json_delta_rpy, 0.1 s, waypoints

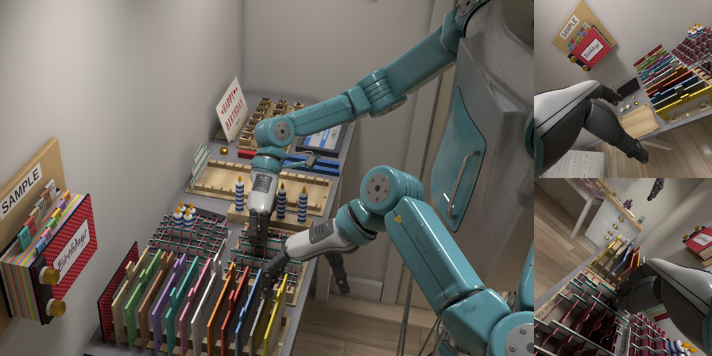R 459 -86 96, 4 15 -99, 29 94 15, 0, tips 16 39 124, 24 52 126, 7 54 125. L 390 230 267, 0 0 -100, -100 0 0, 96, tips 15 12 123, 21 -106 124, 4 -106 125. Base. Camera 480 1007 1016, -2 -82 -57, -100 0 3

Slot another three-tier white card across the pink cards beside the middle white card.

{"right": {"position": {"x": 0.0, "y": -0.3, "z": -1.1}, "rotation": {"roll": 0.4, "pitch": 0.2, "yaw": -0.2}, "grip": 0.15, "thumb": {"thumb_x": -0.1, "thumb_y": -6.3, "thumb_z": -0.1}, "index": {"index_x": 0.4, "index_y": 11.0, "index_z": -1.7}, "middle": {"middle_x": -0.1, "middle_y": 6.9, "middle_z": 0.5}}, "left": {"position": {"x": 0.2, "y": 0.0, "z": 0.0}}, "base": {"forward": 0.1, "left": 0.6, "turn_left": 0.0}}
